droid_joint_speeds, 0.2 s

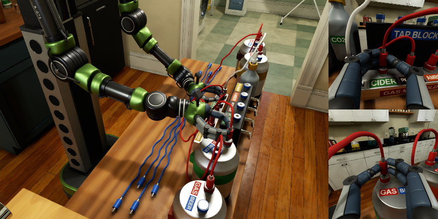R joints 2 4 80 108 -19 -19, 714 -257 245, 92 -40 1, -40 -92 1, 11, tips 0 -13 142, 12 15 146, -12 15 146. L joints -1 5 50 117 -55 -45, 622 111 90, 99 -14 1, -14 -99 -4, 11, tips 0 14 143, 12 -14 146, -12 -13 146. Torso joints 746. Base. Camera 760 -804 747, -31 71 -63, 92 40 0

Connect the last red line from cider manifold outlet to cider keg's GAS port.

[0.00, 0.01, -0.09, 0.22, -0.03, -0.23, 1.00, 0.000, 0.000, 0.000, 0.000, 0.000, 0.000, 0.000, 0.000, 0.000, -0.01, 0.08, -0.21, 0.09, -0.05, -0.14, 1.00, 0.000, 0.000, 0.000, 0.000, 0.000, 0.000, 0.000, 0.000, 0.000, 0.000, 0.000, 0.000, 0.00]
